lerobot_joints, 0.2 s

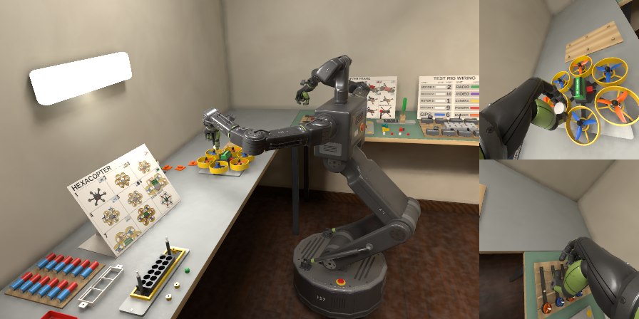R joints 93 86 -65 124 74 -92 54, 399 -393 1009, 1 0 -100, 94 -34 1, 11, tips 17 29 106, 18 65 108, 6 44 74, -10 40 66, -21 39 59. L joints 96 61 -84 81 109 -68 -28, 549 315 966, 1 -2 -100, -69 73 -3, 18, tips 16 -29 124, 24 -60 125, 6 -64 126, -10 -43 56, -22 -41 51. Torso joints 318. Base. Camera -508 1590 1590, 54 -75 -39, -83 -56 -8
{"right_j1.pos": 93.1, "right_j2.pos": 86.2, "right_j3.pos": -65.4, "right_j4.pos": 124.2, "right_j5.pos": 74.4, "right_j6.pos": -91.7, "right_j7.pos": 54.4, "right_grip.pos": 11, "right_thumb_x.pos": 17.4, "right_thumb_y.pos": 28.9, "right_thumb_z.pos": 106.4, "right_index_x.pos": 17.7, "right_index_y.pos": 65.1, "right_index_z.pos": 107.8, "right_middle_x.pos": 5.8, "right_middle_y.pos": 43.9, "right_middle_z.pos": 73.8, "right_ring_x.pos": -9.7, "right_ring_y.pos": 40.0, "right_ring_z.pos": 66.0, "right_little_x.pos": -21.2, "right_little_y.pos": 38.7, "right_little_z.pos": 59.2, "left_j1.pos": 96.2, "left_j2.pos": 61.0, "left_j3.pos": -83.6, "left_j4.pos": 81.2, "left_j5.pos": 108.7, "left_j6.pos": -67.7, "left_j7.pos": -27.6, "left_grip.pos": 19, "left_thumb_x.pos": 15.7, "left_thumb_y.pos": -28.8, "left_thumb_z.pos": 124.3, "left_index_x.pos": 24.0, "left_index_y.pos": -60.4, "left_index_z.pos": 124.9, "left_middle_x.pos": 6.0, "left_middle_y.pos": -64.0, "left_middle_z.pos": 125.7, "left_ring_x.pos": -9.7, "left_ring_y.pos": -42.9, "left_ring_z.pos": 56.0, "left_little_x.pos": -21.7, "left_little_y.pos": -41.4, "left_little_z.pos": 50.9, "t1.pos": 317.9, "forward.pos": 0.0, "left.pos": 0.0, "turn_left.pos": 0.0}

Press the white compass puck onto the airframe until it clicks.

{"right_j1.pos": 93.1, "right_j2.pos": 86.2, "right_j3.pos": -65.4, "right_j4.pos": 124.1, "right_j5.pos": 74.5, "right_j6.pos": -91.6, "right_j7.pos": 54.4, "right_grip.pos": 11, "right_thumb_x.pos": 17.4, "right_thumb_y.pos": 28.7, "right_thumb_z.pos": 106.5, "right_index_x.pos": 17.1, "right_index_y.pos": 64.6, "right_index_z.pos": 107.6, "right_middle_x.pos": 5.7, "right_middle_y.pos": 43.9, "right_middle_z.pos": 73.2, "right_ring_x.pos": -9.7, "right_ring_y.pos": 39.9, "right_ring_z.pos": 65.7, "right_little_x.pos": -21.0, "right_little_y.pos": 38.7, "right_little_z.pos": 59.3, "left_j1.pos": 94.6, "left_j2.pos": 53.0, "left_j3.pos": -81.8, "left_j4.pos": 72.8, "left_j5.pos": 112.0, "left_j6.pos": -71.0, "left_j7.pos": -36.9, "left_grip.pos": 4, "left_thumb_x.pos": 17.7, "left_thumb_y.pos": -58.5, "left_thumb_z.pos": 112.5, "left_index_x.pos": 21.8, "left_index_y.pos": -47.8, "left_index_z.pos": 120.2, "left_middle_x.pos": 5.4, "left_middle_y.pos": -47.0, "left_middle_z.pos": 117.7, "left_ring_x.pos": -9.7, "left_ring_y.pos": -43.1, "left_ring_z.pos": 55.8, "left_little_x.pos": -21.2, "left_little_y.pos": -41.0, "left_little_z.pos": 51.4, "t1.pos": 317.9, "forward.pos": 0.0, "left.pos": 0.1, "turn_left.pos": 0.0}
